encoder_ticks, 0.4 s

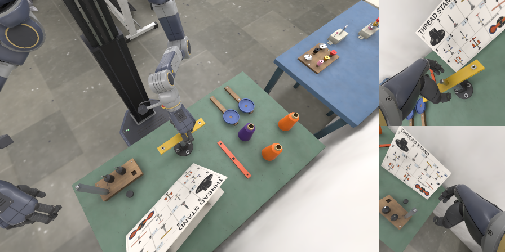R joints 87 61 -64 98 71 -81 -15, 449 -422 353, 0 0 -100, 97 25 0, 48, tips 15 15 124, 24 78 125, 7 78 125, -10 40 66, -22 39 60. L joints 10 17 -52 100 -11 -84 42, 453 22 195, -1 0 -100, -100 1 1, 62, tips 15 -9 124, 24 -85 125, 6 -85 125, -10 -40 66, -21 -39 59. Torso joints 692. Base. Camera 699 -112 900, -33 23 -92, 61 79 -1
3035,2738,1324,3163,2860,1124,1872,48,15,15,124,24,78,125,7,78,125,-10,40,66,-22,39,60,2165,2242,1454,3189,1927,1097,2527,62,15,-9,124,24,-85,125,6,-85,125,-10,-40,66,-21,-39,59,692,0,0,2048

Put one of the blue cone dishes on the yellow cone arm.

3035,2738,1324,3164,2861,1124,1873,48,15,16,124,24,78,126,7,78,125,-10,41,66,-21,39,60,2222,2267,1467,3277,1954,999,2494,96,15,10,123,24,-104,125,6,-105,125,-10,-40,66,-21,-39,59,691,0,0,2048
